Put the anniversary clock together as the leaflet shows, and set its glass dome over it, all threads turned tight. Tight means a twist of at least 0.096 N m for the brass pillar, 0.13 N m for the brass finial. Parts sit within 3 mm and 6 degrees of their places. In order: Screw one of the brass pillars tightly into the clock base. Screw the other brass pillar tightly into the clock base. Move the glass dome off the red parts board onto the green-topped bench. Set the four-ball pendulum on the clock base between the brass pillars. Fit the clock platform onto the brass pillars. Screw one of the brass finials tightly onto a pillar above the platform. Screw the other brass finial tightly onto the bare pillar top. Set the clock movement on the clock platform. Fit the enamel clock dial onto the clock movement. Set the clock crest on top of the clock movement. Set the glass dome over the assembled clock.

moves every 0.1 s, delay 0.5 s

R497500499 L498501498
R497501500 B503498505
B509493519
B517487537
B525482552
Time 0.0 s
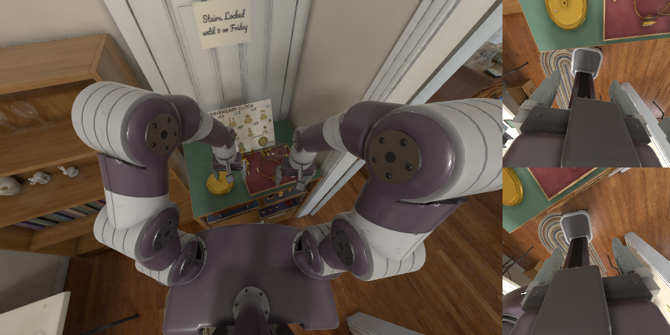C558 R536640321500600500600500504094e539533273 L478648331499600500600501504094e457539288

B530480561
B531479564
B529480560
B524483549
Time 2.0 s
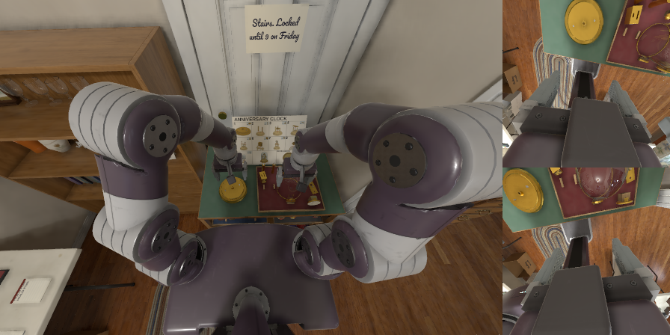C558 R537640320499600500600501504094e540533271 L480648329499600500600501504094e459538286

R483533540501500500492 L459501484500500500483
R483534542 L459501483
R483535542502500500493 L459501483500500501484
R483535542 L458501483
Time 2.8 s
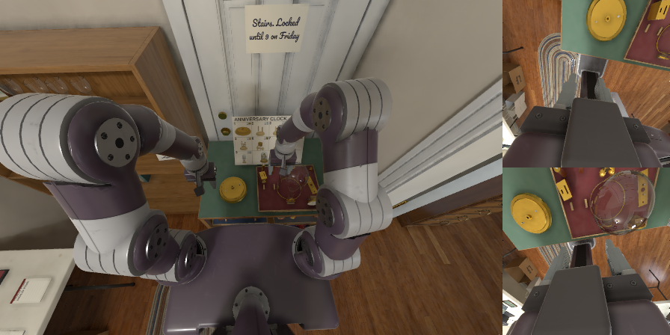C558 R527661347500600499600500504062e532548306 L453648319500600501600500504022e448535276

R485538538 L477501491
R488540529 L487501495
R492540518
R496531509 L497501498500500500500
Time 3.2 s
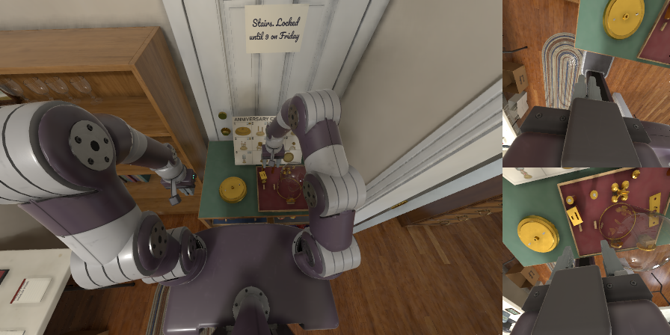C558 R520676366500600499600500503046e527565322 L438648312501600501600499504000e444534272

R498521502501500500497
R498510499
R498504499
L497502499
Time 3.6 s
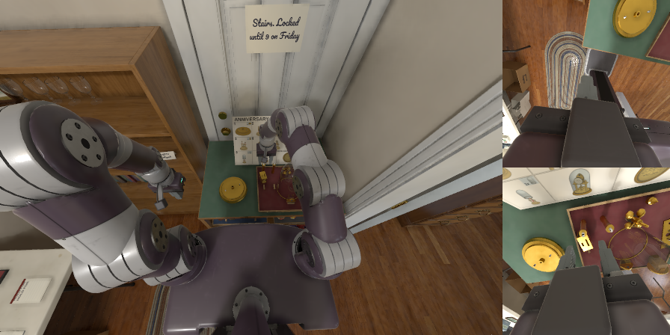C558 R515693378500600499600500504046e524584332 L433648310500600500600500504000e442534271

hold
hold
hold
hold
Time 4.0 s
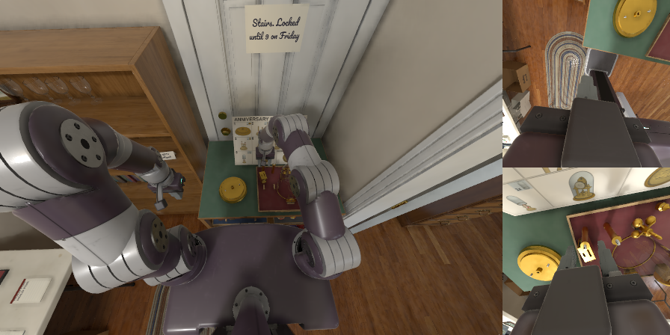C558 R515698379500600500600500504043e523589334 L432648310500600500600500504000e442534271

hold
hold
R498501498 L496502498
R497501498 L495502498
hold
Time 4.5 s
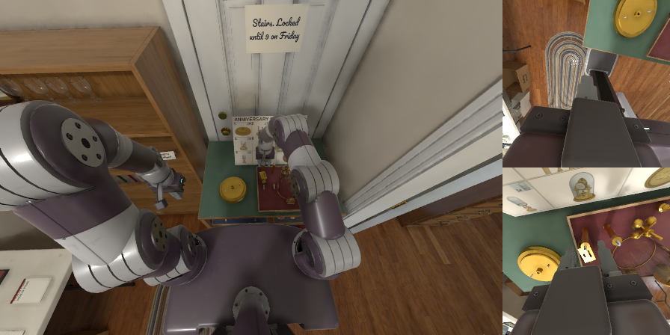C558 R515698379500600500600500504043e524589334 L432648310500600500600500504000e442534271

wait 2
R499509500500500500489
R498519502500500500486
R498527501
R498529500
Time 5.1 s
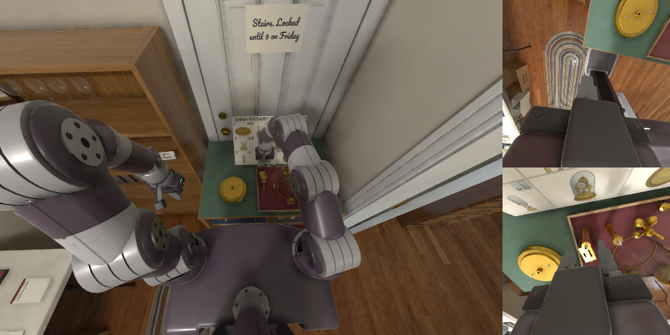C558 R515698379500600500600500504043e523589334 L432648310500600500600500504000e442534271

R499525498
R499516498
R499507499
hold
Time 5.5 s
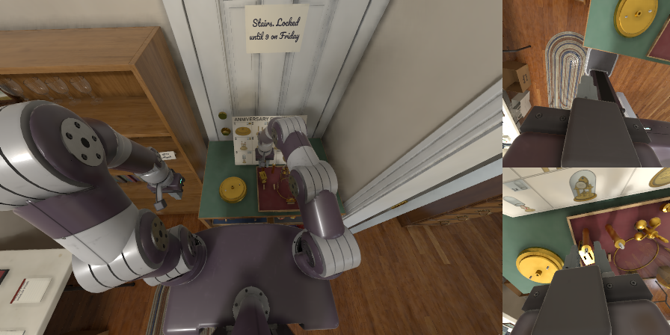C558 R514702380500600500600500504029e523592335 L432648310500600500600500504000e442534271

R499501498
R499501498500500500479
hold
hold
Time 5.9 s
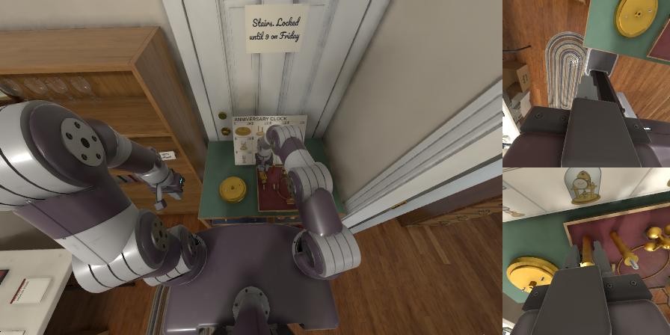C558 R514712380500600500600500504029e523601336 L432648310500600500600500504000e442534271

hold
hold
hold
R499490499
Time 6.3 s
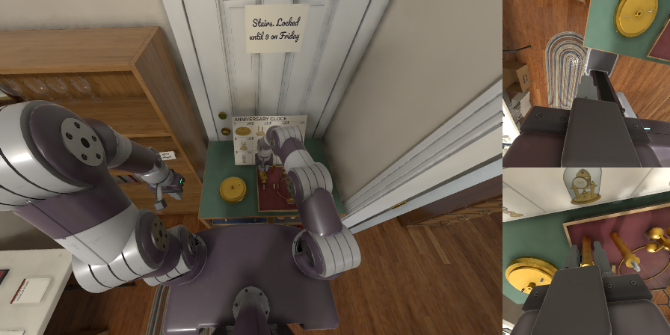C558 R514713380500600500600500504017e523602336 L432648310500600500600500504000e442534271

R498479499
R496467498
R494460496
R490464493499494500500
R486474491499485500500
R483484489499474500500
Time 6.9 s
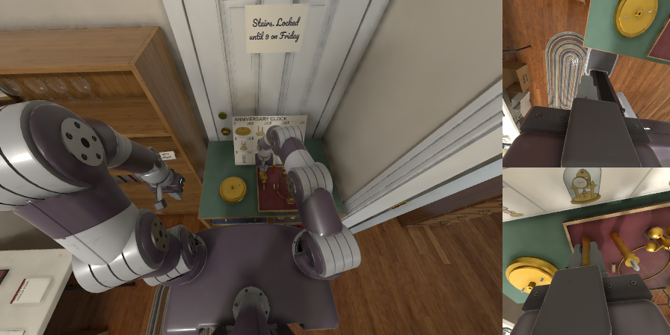C558 R514710380500600500600500504017e523598335 L432648310500600500600500504000e442534271

R481490489500465500500
R478494487500461499500
R476497485500460499500
R475499484500460500500
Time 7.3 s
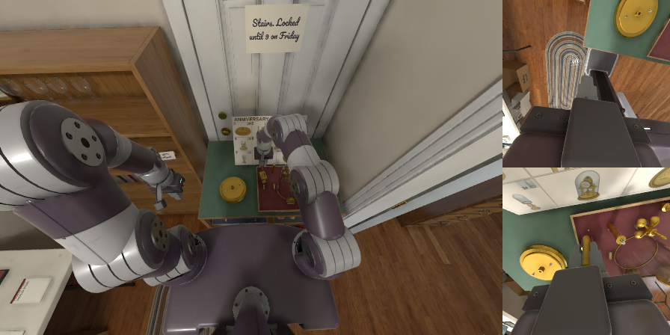C558 R512696378500600501600500507017e522587333 L432648310500600500600500504000e442534271

R474500483499460500500
R474500483499460500500
R474500483500460500500
R474500484500461500500
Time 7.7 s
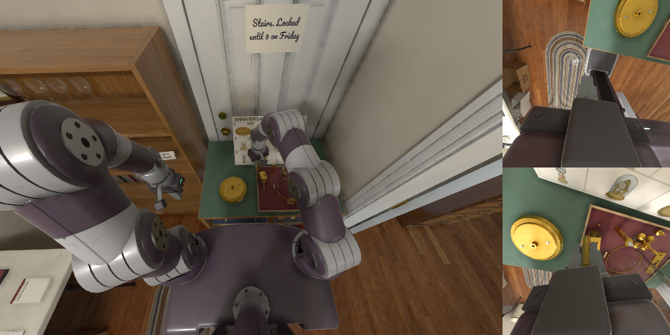C558 R505691374500600500586500552017e518582329 L432648310500600500600500504000e442534271

R474500484500461500500
R473500483500460500500
R473500483500460500500
R474500484500460500500
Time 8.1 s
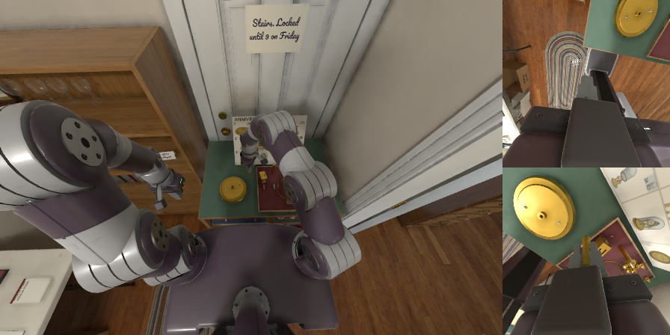C558 R493691366500600500534500594017e509580325 L432648310500600500600500504000e442534271

R474500484500460500500
R474500484500460500500
R473500484499460500500
R473501484499460500500
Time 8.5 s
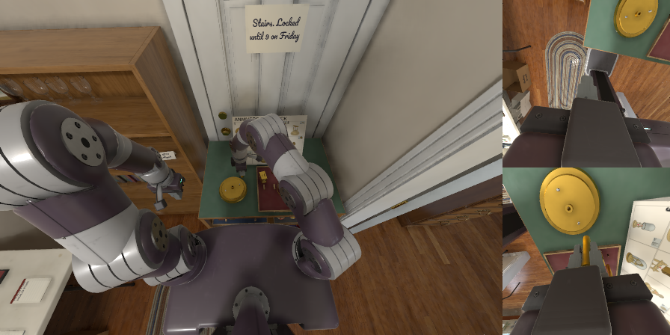C558 R483690359500600500476500597017e503580320 L432648310500600500600500504000e442534271

R475502484500462500500
R478506486500466501500
R483511489500472500500
R489516493500483500500
